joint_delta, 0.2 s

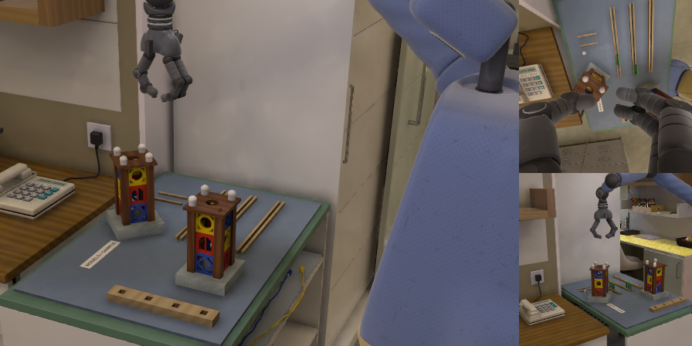R joints 127 15 -134 71 -71 44 -42, 929 -168 373, -2 2 -100, -100 -3 2, 29, tips 0 -27 159, 15 25 161, -15 24 160. Torso joints 649. Base. Camera -287 1128 930, 53 -75 -39, -81 -58 4

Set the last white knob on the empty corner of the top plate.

R462487475451525491449499t500500500i500500500m500500500
